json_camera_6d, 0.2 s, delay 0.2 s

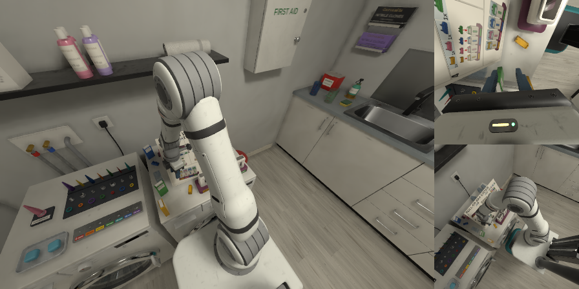R -215 147 742, -10 73 68, 68 55 -49, 40. Base. Camera 787, 0 -70 -71
{"arm": {"position": [-0.215, 0.147, 0.742], "rotation": [0.729, -0.413, 0.546, 0.678, 0.546, -0.491], "gripper": 0.040}, "base": [0.000, 0.000, 0.000]}

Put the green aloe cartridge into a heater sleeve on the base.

{"arm": {"position": [-0.298, 0.176, 0.732], "rotation": [0.688, -0.508, 0.519, 0.726, 0.497, -0.476], "gripper": 0.040}, "base": [0.000, 0.000, 0.000]}
